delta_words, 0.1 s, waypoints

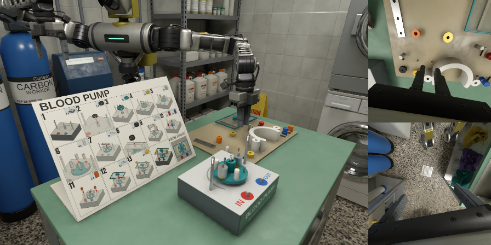R -505 125 918, 0 100 0, 96 0 -29, 110. L 223 338 779, 5 100 -8, 81 0 59, 22. Base. Camera 440, 0 40 92, 100 -1 0

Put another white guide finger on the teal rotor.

R right 0 L right 20 down 6 away 40 tipaway 0 B500500500
